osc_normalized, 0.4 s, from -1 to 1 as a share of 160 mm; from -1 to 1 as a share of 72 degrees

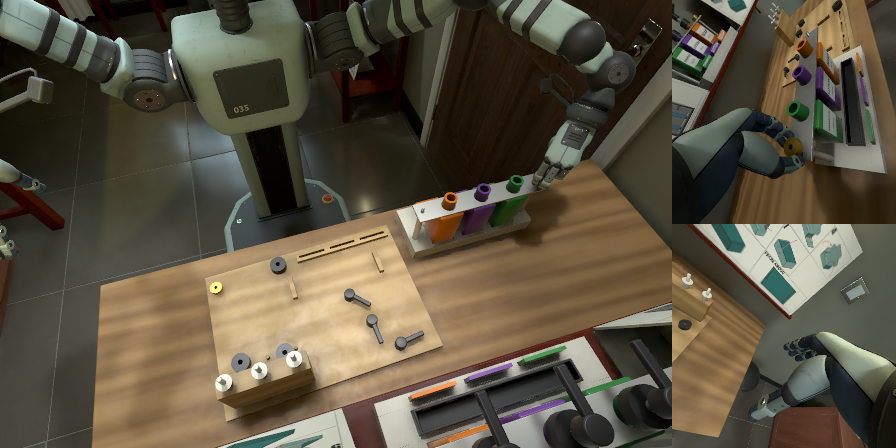R 476 -329 1138, 1 0 -100, 96 -29 0, 81, tips 13 -10 103, 18 89 104, 3 90 105, -11 90 102. L 493 508 935, -1 1 -100, -68 74 1, 22, tips 13 -21 105, 20 -57 105, 5 -55 105, -8 -36 47. Base. Camera 852 -3 1536, -52 12 -84, 28 96 -3

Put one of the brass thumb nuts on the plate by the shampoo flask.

[0.000, 0.001, -0.001, 0.000, 0.000, 0.000, -1.00, 0.000, 0.000, 0.000, 0.000, 0.000, 0.000, 0.000, 0.000, 0.000, 0.000, 0.000, 0.000, 0.003, -0.007, 0.000, 0.004, 0.001, 0.651, 0.11, 0.000, 0.037, 0.000, -0.001, -0.040, 0.001, 0.000, -0.049, 0.000, 0.000, 0.006, 0.025, 0.000, 0.000, 0.000]
